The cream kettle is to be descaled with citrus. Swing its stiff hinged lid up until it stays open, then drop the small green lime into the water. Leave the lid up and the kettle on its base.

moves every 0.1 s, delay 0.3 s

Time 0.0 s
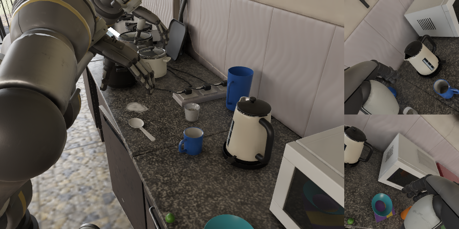C532 R476566392500600500600500498081t513490603i518589604m503590605r489590602l476588586e459541315 L483573488501600500400501502081t513510603i518411604m503411605r489410602l476412586e419588522

hold
Lm500501500
Li498500500m500516499r500509501l500502501
Li497500500m500537488r500536496l502520506
Li496500500m501547468r502554473l505545497
Li497500500m502536463r502545457l506552474
Lm502517472r502522461l504534460
Li499500500
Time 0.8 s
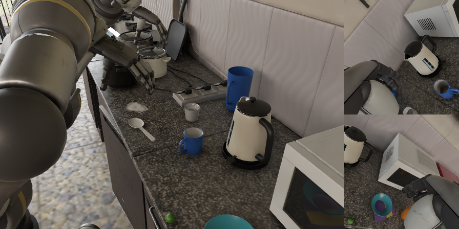C532 R476566392500600500600500498081t513490603i518589604m503590605r489590602l476588586e459541315 L483573488501600500400501502079t513510603i516411604m503428603r489422603l477417588e419588522

Lm500502494l500500487
Li500501500m500500496r500499496l500499495
L507502500498499500500t500497501i500504501
L518505500495497499500t500493501i500507501
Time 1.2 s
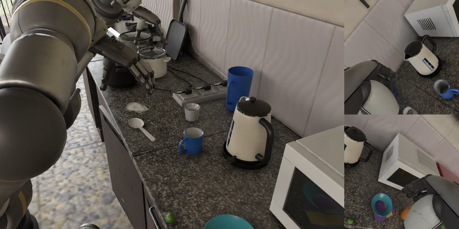C532 R476566392500600500600500498081t513490603i518589604m503590605r489590602l476588586e459541315 L483573488501600500400501502061t513511603i513411604m505463566r491467559l482467553e419588522

L532509500492494498500t500490501i500509501
L544513500489492497500t500489500i500510500
L551517500487491497500t500489500i500510500
L552519500486490496500t500489500i500511500
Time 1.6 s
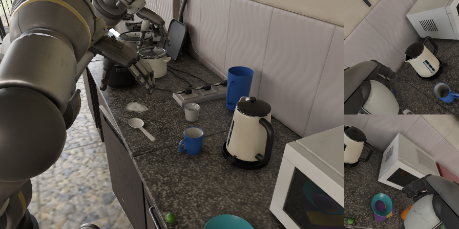C532 R475566392500600500600500498081t513490603i518589604m503590605r489590602l476588586e459541315 L488574487502600495400502499053t513506604i513417605m505463563r491466556l482467550e420588522

L551519500486490496500t500489500i500511500
L551520500486490496500t500489500i500505500
L551522500486490496500t500497500i500505500
L550524500486490496500t500498500i500504500
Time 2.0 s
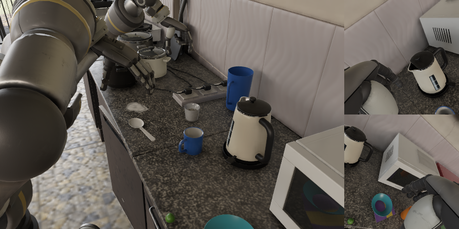C532 R476566392500600500600500498081t513490603i518589604m503590605r489590602l476588586e459541315 L509581486508597477401504485034t513493605i513430605m505463562r491466556l482467550e425587521

L549525500486491496500t500498500
L548526500487491496500t500495499i500505499r500500499
L546529500487490496500t501485497i501514497m500500497r500500498l500500498
L545532500486490496500t500499500i499500500m499500500r500500499l500501500e521503492
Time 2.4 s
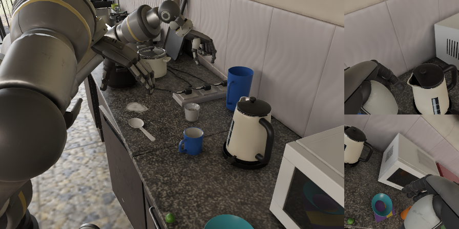C532 R476566392500600500600500498081t513490603i518589604m503590605r489590602l476588586e459541315 L528589486515591461404504472024t513486605i513436605m505463562r491466556l482467550e433587519

L538529500488491496500i499496501m500500501r500500501l500500501
L528522500491493497500r500500501
L516515500494496498500
hold
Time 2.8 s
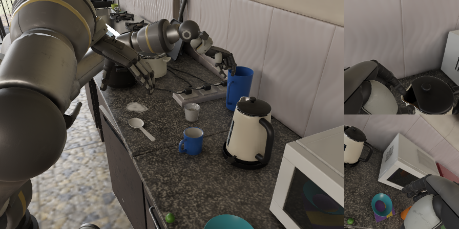C532 R476566392500600500600500498081t513490603i518589604m503590605r489590602l476588586e459541315 L551602485527579445410501457013t513478603i513443604m505463561r491466555l482467549e442589516

L501501500
hold
hold
L504503497498500499500
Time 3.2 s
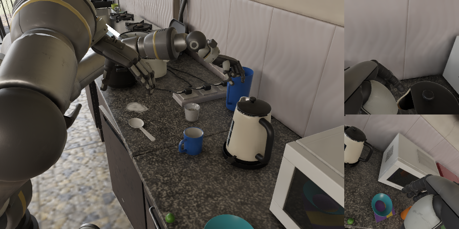C532 R476566392500600500600500498081t513490603i518589604m503590605r489590602l476588586e459541315 L557607485532574441412500453020t513483604i513438605m505463563r491466556l482467550e446591514

L509508493495499497500
L516515488490499495500
L521523483486499493500
L522525482486499492500
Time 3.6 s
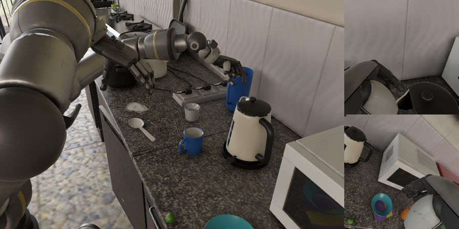C532 R476566392500600500600500498081t513490603i518589604m503590605r489590602l476588586e459541314 L558608484532573440412500453020t513483604i513438605m505463563r491466556l482467550e446591514

L518523483487499492500t500499500
L512517487490499494500t500496500i500504500
L506512492494500497500t500495500i500505500
L503506497497500498500t500495500i500505500
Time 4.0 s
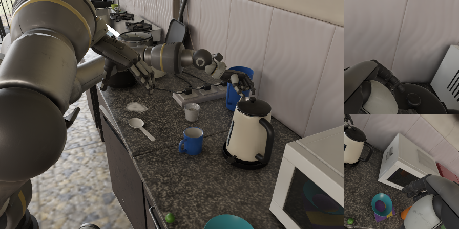C532 R476566392500600500600500498081t513490603i518589604m503590605r489590602l476588586e459541314 L567617477540556428413500451020t513483604i513438605m505463563r491466556l482467550e451596512

L501503499498500498500t500496500i500505500
L500502500t500496500i500505500
Lt499496500i500505500
Lt500496500i501505500
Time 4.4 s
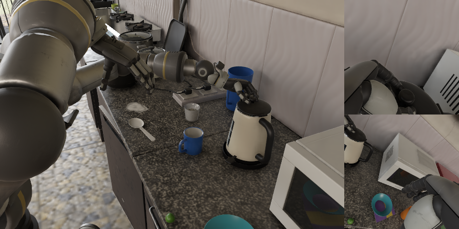C532 R475566392500600500600500498081t513490603i518589604m503590605r489590602l476588586e459540315 L569620473543548424413500451014t513479604i513442605m505463563r492466556l482467550e453600510

Lt500496500i501505500
Lt500495500i501505500
Lt500493498i501508498m500500499l500500499
Lt501481493i503519492m500500497r500500498l500500498
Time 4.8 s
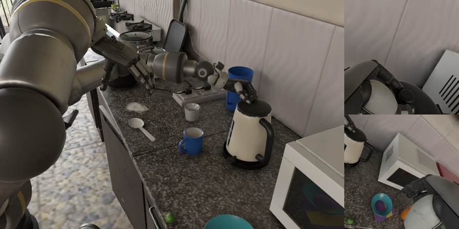C532 R475566391500600500600500498081t513490603i518589604m503590605r489590602l476588586e459541314 L570620473543547423413501451007t513475605i513448606m505463563r492466556l482467550e453601510

Lt503471486i506528484
Lt503470485i506528484m500500497r500500497l500500498
Lt503470485i506528484m500500497l500500498
Lr500500498
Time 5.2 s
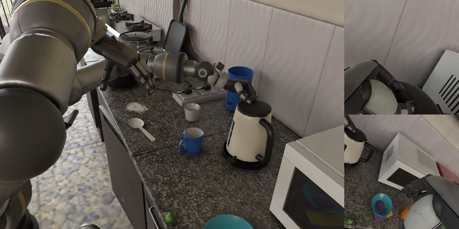C532 R476566392500600500600500498081t513490603i518589604m503590605r489590602l476588586e459541314 L570620473543547423413501451003t514472604i513452605m505463561r492466555l482467549e453601510

L499501502497499499500m500500497r500500498l500500498
L499500502493499497500t502471485r500500498
L499500502489500495500
L499500502487500493500m500500498r500500498l500500498
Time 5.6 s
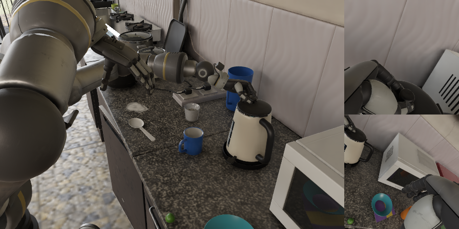C532 R476566392500600500600500498081t513490603i518589604m503590605r489590602l476588586e459541315 L570621473543547423413501452001t514471604i513452605m505463558r492467552l482467547e453601510

L499500502488499494500
hold
Lm500500498r500499499l499499500
hold
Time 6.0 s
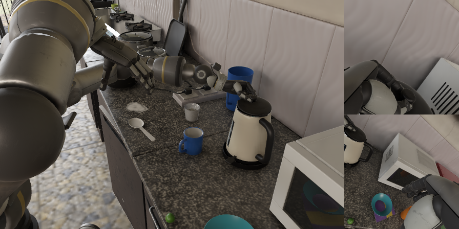C532 R475566391500600500600500498081t513490603i518589604m503590605r489590602l476588586e459540315 L570619473546533418413501451000t513469603i514454605m506463555r492467550l483467544e452605511

hold
L499502501502500501500t502479491i504521489m500499499r499499499l499499500
L500498500510500503500t502485494i503516493
L500493498515500505500t501489496i502513495e503474500
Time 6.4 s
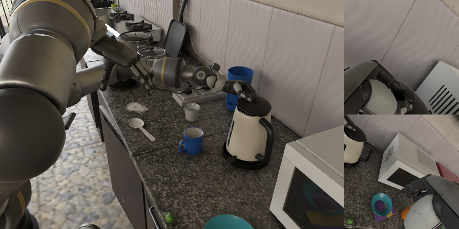C532 R475566391500600500600500498081t513490603i518589604m503590605r489590602l476588586e459541315 L570619473547531417413501451000t513469603i514453605m506463554r492466548l483466543e452606511

L500488496517500505500t499493498i501508497r500499499e505472498
L501487495518500506500t499496499i500506498
L501487494519500506500t500498500i501504499m500501501r500499500
L501488494519499506500t499499500i500503499m500501502r500500502l501500501
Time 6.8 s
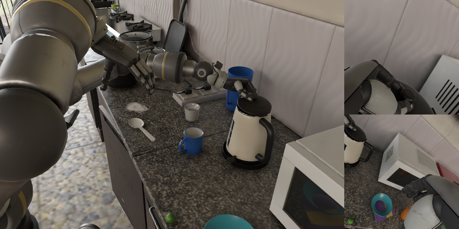C532 R476566392500600500600500498081t513490603i518589604m503590605r489590602l476588586e459541315 L570618472545546423413505452000t514470603i514452605m506462553r492465547l482465543e453600511

L502488493519499505500m500501503l501501502
L502488492518500505500r500500502
L502489490518500506500i501504499m500500502r500500502l500501502
L503490490519500506500
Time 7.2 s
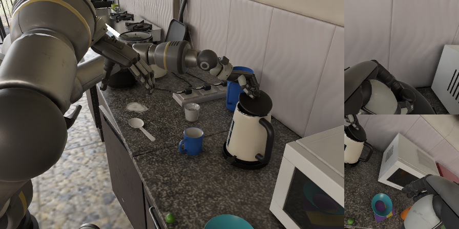C532 R476566392500600500600500498081t513490603i518589604m503590605r489590602l476588586e459541315 L570613470541568439412511453001t514471604i513452605m506463554r492465548l482465543e456592509

L503491489519500505500
L503492488518500505500
L503493488518500506500e514482481
L503494487518500506500e514481480
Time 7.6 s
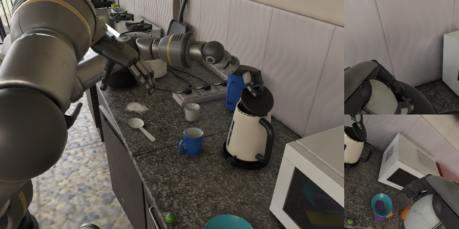C532 R476566392500600500600500498081t513490603i518589604m503590605r489590602l476588586e459541315 L571609467535585461411516457002t514471604i513451606m506463556r492465550l482466546e461585504

L503494487519500505500
L503496487519500505500
L503496486518500505500
L503497486518500505500
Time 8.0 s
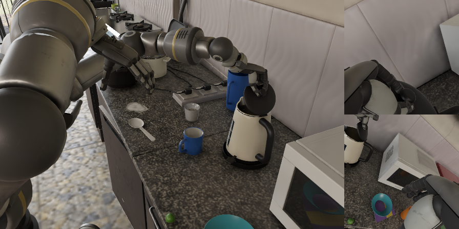C532 R475566392500600500600500498081t513490603i518589604m503590605r489590602l476588586e459541315 L572607463529594482410520461001t514471604i514450606m506463556r492465550l482466546e467578496

L503498486518500506500m500500501
L503499488516500505500t499499500i500502499
L503500490514500504500t500501500i499500500m500500499
L501500493509500503500i500499500m500500499
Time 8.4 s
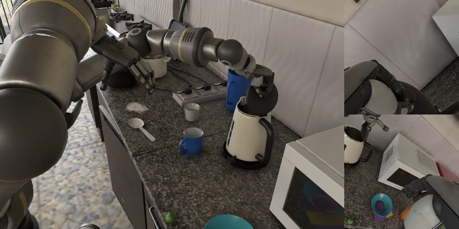C532 R476566392500600500600500498081t513490603i518589604m503590605r489590602l476588586e459541315 L574605458521597511409523467002t514471604i514450606m506463557r492465550l482466546e473573486

Lt500501500i500499500
L500500500501500500500t500501500i500499500
Lt500502500i500498500
Lt500506500i500493500m500500501
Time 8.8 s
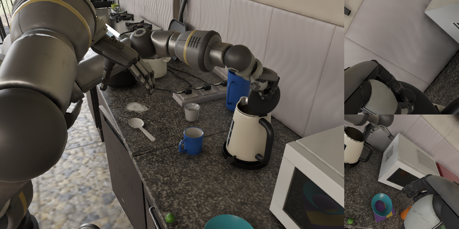C532 R476566392500600500600500498081t513490603i518589604m503590605r489590602l476588586e459541315 L574605454515595528407524471003t514472604i513450606m506463556r492465550l482466546e478571478

Lt499509500i499488499m500501503r500501502l500500501
Lt499509500i499489499m500501504r500501504l500501503
Lt499505500i499495499m500500504l500501503
Li500500501m500500503r500501502l500501503
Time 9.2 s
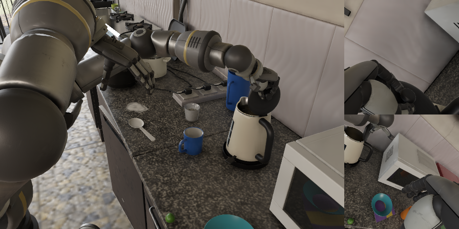C532 R476566392500600500600500498081t513490603i518589604m503590605r489590602l476588586e459541315 L574605455516595528407524471008t514475604i513446606m506463557r492465550l482466546e478571477

L499498499t499503500i500499500r500500502
L498493497t499507500i500495500e497493498
L490490490499501501500t500508500i500493500
L477490479498503502500
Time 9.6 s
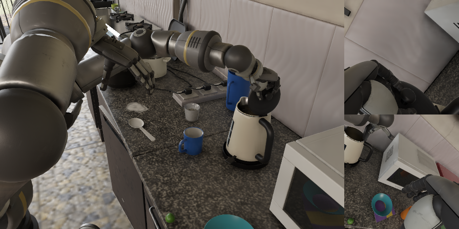C532 R476566392500600500600500498081t513490603i518589604m503590605r489590602l476588586e459541315 L574605455516595528407524471018t513482604i513438605m506464561r492466554l482468549e478571477

L467500472497505503500
L463514469496506503500
L462526470496506503500e492502514
L462529471496505503500e494503511
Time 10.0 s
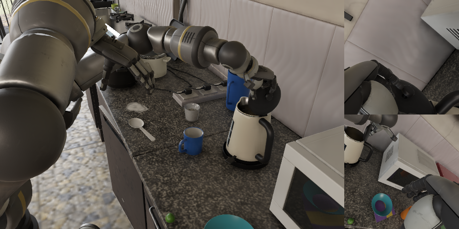C532 R475566392500600500600500498081t513490603i518589604m503590605r489590602l476588586e459541315 L568602448515595526406522473029t513489604i513432605m506464562r492466555l482468550e476568478

L462529472496505504500e496503508
L463530472496506504500
L463530471496506503500
L462530470496506503500
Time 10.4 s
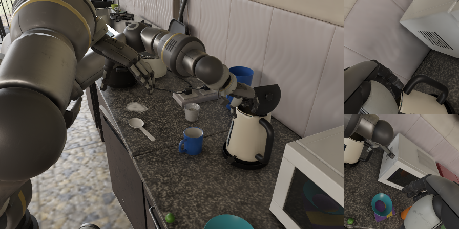C532 R475566392500600500600500498081t513490603i518589604m503590605r489590602l476588586e459541315 L551612435513597519403517480030t513490604i513431605m506464562r492466555l482468550e472568484

L462529470496506504500
L463528470496506504500e506506494
L463529470496505503500e508505491
L463530470497505503500
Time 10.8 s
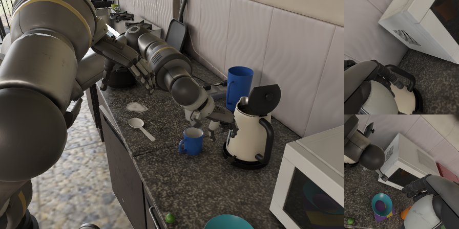C532 R476566392500600500600500498081t513490603i518589604m503590605r489590602l476588586e459541315 L535625423510599513401511488030t513490604i513431605m506464562r492466555l482468550e473571486

L463531471497506504500
L464531471496506504500
L465533472496506503500
L465534472496506503500e515517480
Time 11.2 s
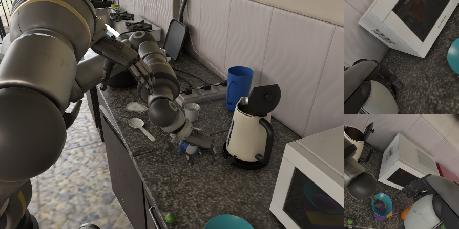C532 R476566392500600500600500498081t513490603i518589604m503590605r489590602l476588586e459541315 L518638410506600507400506496030t513490604i513431605m506464562r492466556l482468550e476575482

L469531476497505503500e514516479
L477525481498503502500e511515482
L486516488e507511487
L493506495e503505494
